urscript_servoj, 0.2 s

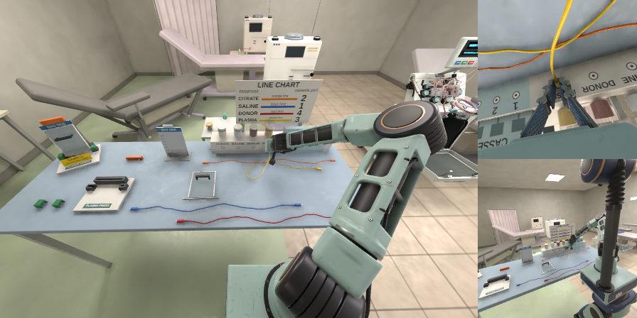R joints 46 58 54 109 52 -31 -87, 684 -41 67, 69 1 -73, -1 100 0, 11. Torso joints 388. Base. Camera -1 135 676, 70 0 -71, 0 -100 0
servoj([0.8076, 1.0204, 0.9462, 1.9067, 0.9130, -0.5440, -1.5168])
rq_move(235)
set_torso([0.388])
set_base([0.000, 0.000, 0.0000])

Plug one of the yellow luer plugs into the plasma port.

servoj([0.7928, 1.0341, 0.9403, 1.8677, 0.9022, -0.5340, -1.5195])
rq_move(254)
set_base([0.000, 0.000, 0.0001])
